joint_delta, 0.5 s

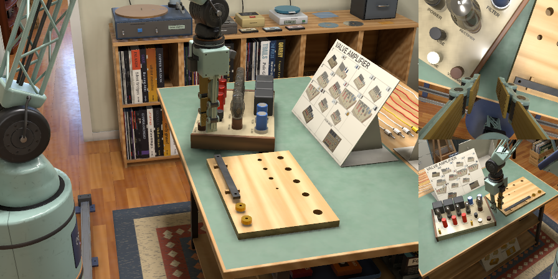R joints -20 21 127 1 32 10, 556 193 117, 0 1 -100, 15 -99 -1, 37. Torso joints 32. Camera 233 -1270 809, 19 87 -45, 98 -22 0

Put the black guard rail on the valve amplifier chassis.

R540496515489489261497
